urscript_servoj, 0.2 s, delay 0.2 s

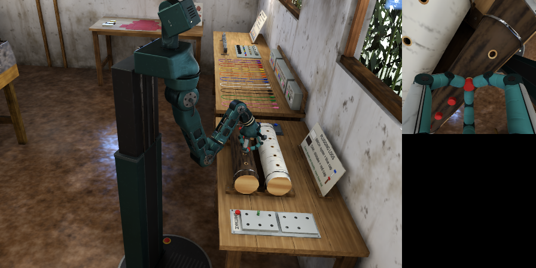R joints -57 14 129 -21 -106 -162, 313 283 161, 1 -1 -100, -90 -43 -1, 17, tips 0 -17 135, 14 8 135, -14 8 135. Torso joints 692. Base. Camera 533 -1090 1063, -27 81 -51, 94 35 5
servoj([-0.9882, 0.2463, 2.2439, -0.3603, -1.8449, -2.8205])
rq_move(226)
set_thumb([0.000, -0.017, 0.135])
set_index([0.014, 0.008, 0.135])
set_middle([-0.014, 0.008, 0.135])
set_torso([0.692])
set_base([0.000, 0.000, 0.0000])

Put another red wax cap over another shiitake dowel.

servoj([-1.0264, 0.2198, 2.2405, -0.3462, -1.8162, -2.8032])
rq_move(251)
set_thumb([0.000, -0.012, 0.132])
set_index([0.006, 0.003, 0.130])
set_middle([-0.006, 0.004, 0.129])
